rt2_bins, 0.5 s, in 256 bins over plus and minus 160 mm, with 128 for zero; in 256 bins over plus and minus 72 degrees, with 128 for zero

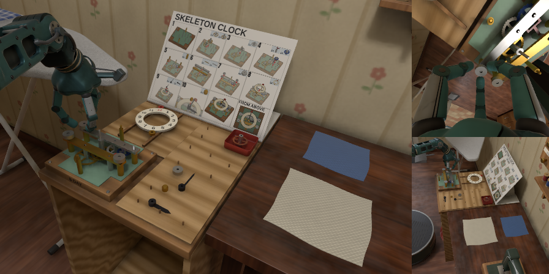R 372 280 842, 3 2 -100, -85 -53 -4, 31, tips 0 -24 152, 20 12 152, -21 12 153. Base. Camera 169 -356 1263, 56 59 -58, 76 -64 9

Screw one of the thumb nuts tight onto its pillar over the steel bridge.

0 127 128 127 128 128 128 203 128 128 128 128 128 128 128 128 128 128 128 128
